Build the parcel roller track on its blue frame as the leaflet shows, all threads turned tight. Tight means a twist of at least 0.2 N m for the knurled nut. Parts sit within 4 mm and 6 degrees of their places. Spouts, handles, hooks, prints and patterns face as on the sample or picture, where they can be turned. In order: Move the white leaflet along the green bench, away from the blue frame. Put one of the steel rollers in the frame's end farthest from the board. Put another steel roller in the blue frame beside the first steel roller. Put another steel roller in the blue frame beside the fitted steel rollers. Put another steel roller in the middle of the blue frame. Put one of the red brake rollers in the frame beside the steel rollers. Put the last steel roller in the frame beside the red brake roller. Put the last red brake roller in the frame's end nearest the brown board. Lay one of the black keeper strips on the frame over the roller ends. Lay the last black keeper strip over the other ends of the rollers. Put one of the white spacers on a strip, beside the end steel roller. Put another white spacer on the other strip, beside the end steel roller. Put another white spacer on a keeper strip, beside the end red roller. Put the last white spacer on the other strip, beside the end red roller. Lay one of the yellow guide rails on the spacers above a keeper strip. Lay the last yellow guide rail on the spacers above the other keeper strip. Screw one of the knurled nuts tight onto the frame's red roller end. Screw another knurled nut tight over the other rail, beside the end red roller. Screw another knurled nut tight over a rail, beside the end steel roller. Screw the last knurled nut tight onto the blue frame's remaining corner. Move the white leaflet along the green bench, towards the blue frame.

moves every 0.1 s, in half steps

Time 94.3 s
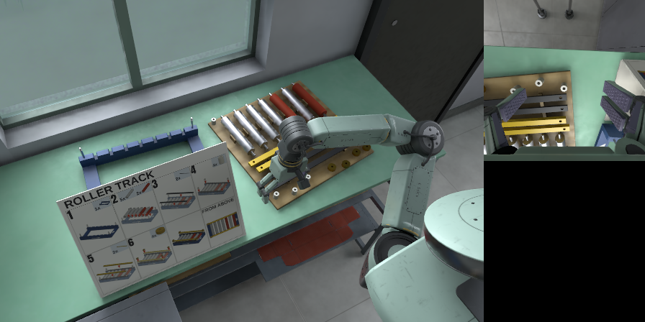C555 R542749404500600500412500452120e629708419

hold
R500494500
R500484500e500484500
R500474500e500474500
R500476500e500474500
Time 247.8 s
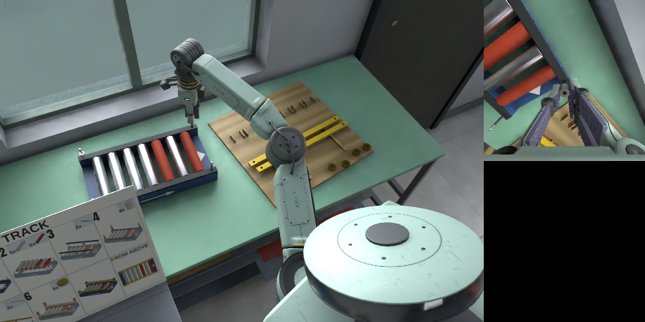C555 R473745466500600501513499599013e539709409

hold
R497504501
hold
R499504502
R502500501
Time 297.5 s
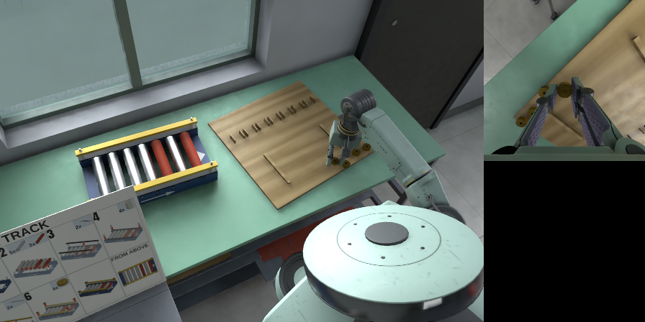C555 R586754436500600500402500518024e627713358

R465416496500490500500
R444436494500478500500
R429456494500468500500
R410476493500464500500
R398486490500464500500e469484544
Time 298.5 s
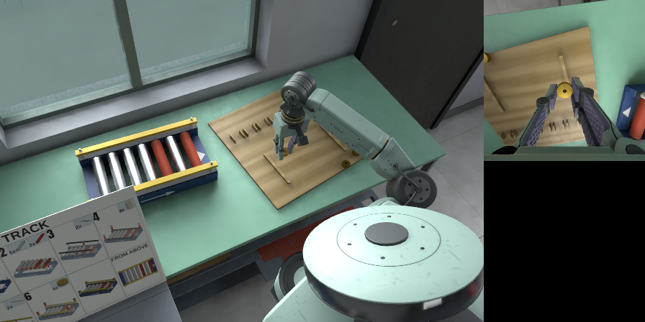C555 R541740432500600500408500461024e612704378

R396500490500462500500e446506562
R398500490500462500500e441504558
R394500489499460502500e435512564
R394500491499462502500
R394500491502466501500
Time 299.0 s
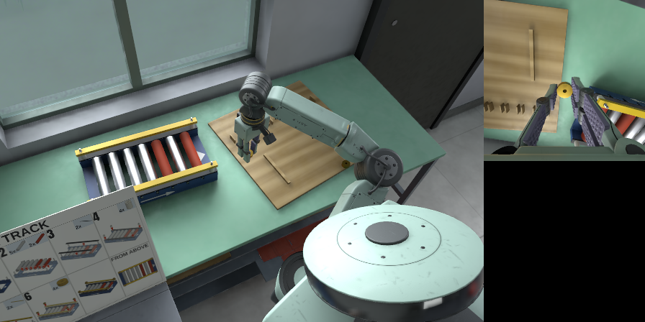C555 R515740430500600499426500433024e596706394

R390500489502468501500
R392500490502472501500
R400502491499472502500
R414502493499470502500
R444502494501474503500
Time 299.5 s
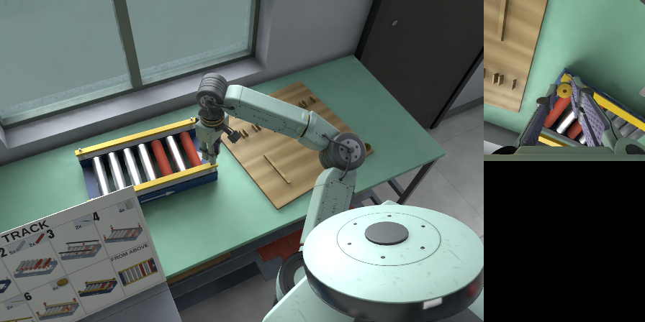C555 R490741427501600499446500416024e574706404

R469502496502478501500
R487500499502484501500
R496500500500492500500
R500500500
hold
hold
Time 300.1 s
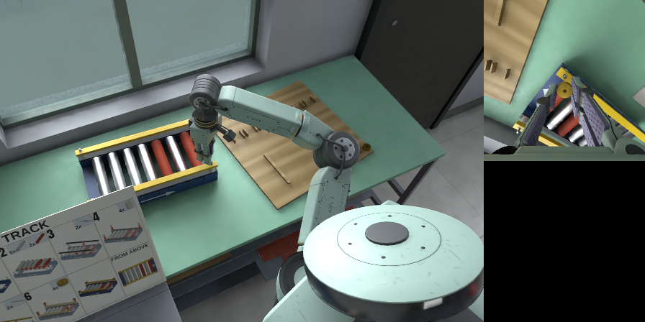C555 R487741427500600500454500411024e571707406

hold
hold
R500500500500498500500
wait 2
R508502497
R514504493
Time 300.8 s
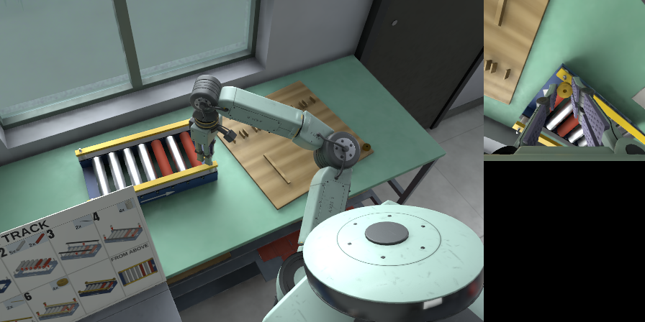C555 R488741426500600500454500411024e571707406

R518506492
R516508492500502500500
R510510496500508500500
R505510498498516499500
R500508500498520499500e504492495
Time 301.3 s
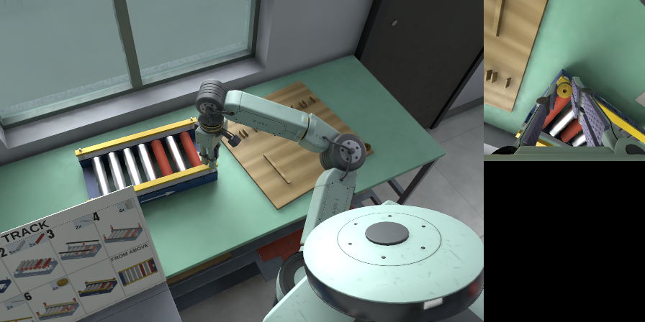C555 R491743425500600500448500415024e575708405

R500508500500520500500
R500510500500518500500
R500510500500518500500
R500508500500512500500
hold
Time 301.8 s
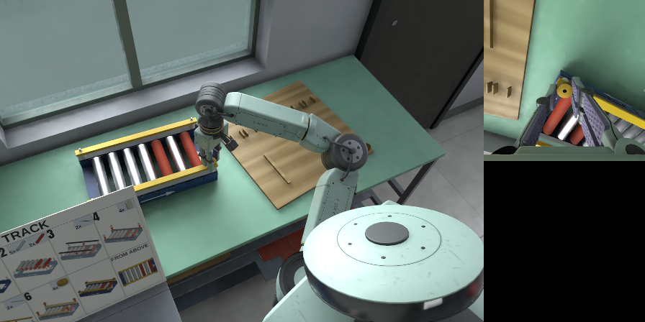C555 R491745425500600500437500422024e576706404

hold
R501502503500544500500
R501502503500588500500
R501502503500612500500e503476486
R499502502501614498500e501486492
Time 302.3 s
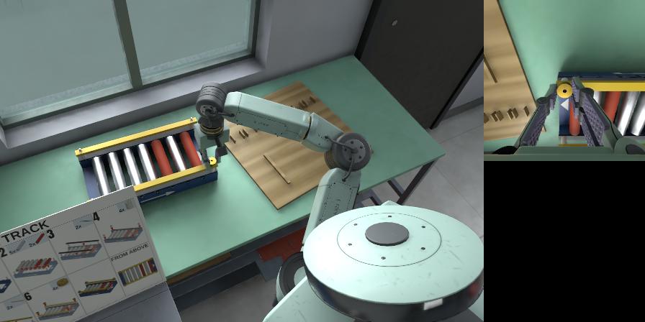C555 R491745425500600500408500460024e576703402

R499502502500612500500e501498498
R499502502500610500500e501496498
R499502502500612500500e500500500
R499502502501614498500e500500500
R498502504501614498500e499502502
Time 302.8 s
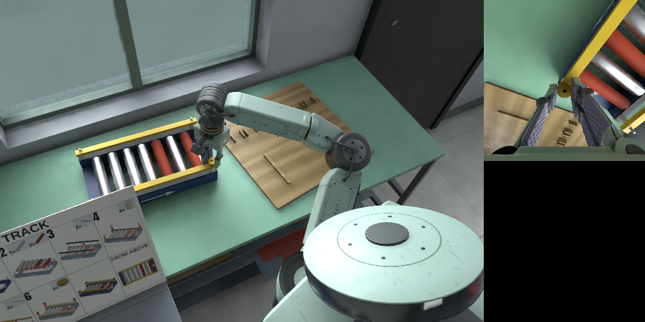C555 R491745425500600500422500562024e577702402

R498502504500614500500e498498499
R498502504500614500500e500500500
R498502504500614500500e498498499
R500502504500612500500e499502502
R500502504500610500500e498498499
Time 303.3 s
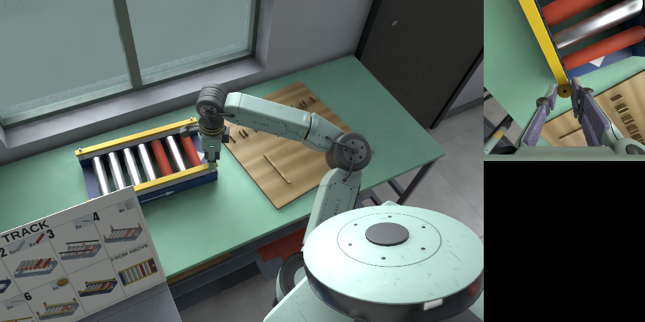C555 R491745424500600500508500600024e577702402

R500502504500612500500e497500501
R500502504500614500500e498498499
R500502504500612500500e498510506
R500502504500612500500e497500501
R500502504498614499500e498506504
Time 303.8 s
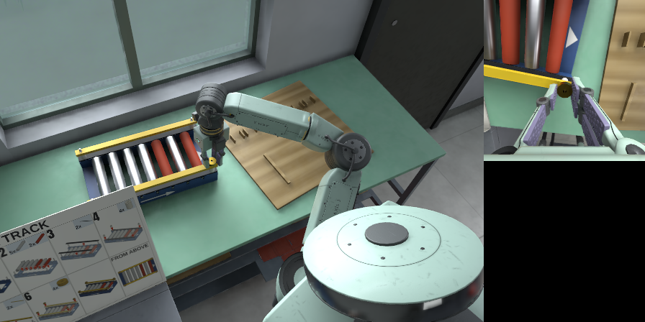C555 R491745424500600500588500548024e577702402

R502502505500614500500e501496498
R502502505501614498500e501506503
R502500505501614498500e501496498
R502500505501612498500e499504502
R503500503501614498500e502494496
